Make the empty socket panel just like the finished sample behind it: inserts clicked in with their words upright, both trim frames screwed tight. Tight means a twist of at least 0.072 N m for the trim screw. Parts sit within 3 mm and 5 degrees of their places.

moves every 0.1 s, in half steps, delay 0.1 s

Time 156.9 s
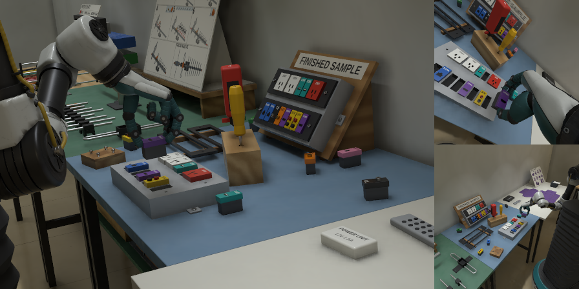C515 R465579579500600500591500541040t515519624i524573626m506574625r490542556l478542551e429562496

hold
hold
R500516504496500498500
R500534512493502497500
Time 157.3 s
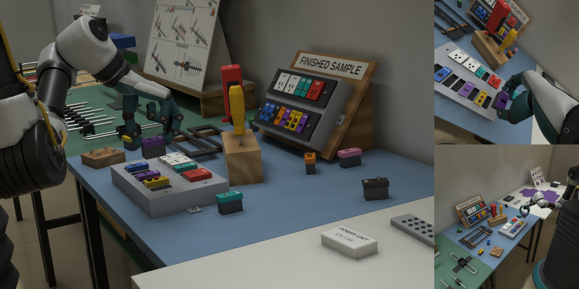C515 R466580579501600499591500541040t515519624i524573626m506574625r490542556l478542551e429562496

R500552516491502496500
R500556516491502496500
R499538510
R499514503
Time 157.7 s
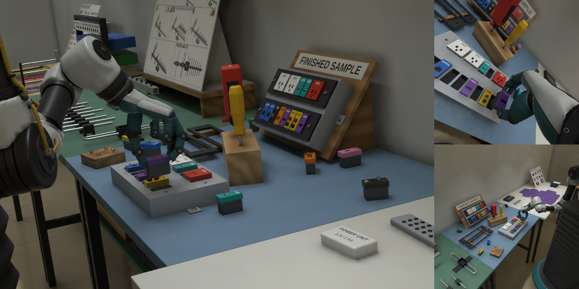C515 R466590581503600493592500540040t515519624i524573626m506574625r490542556l478542551e425563499

hold
hold
hold
hold
R498506501
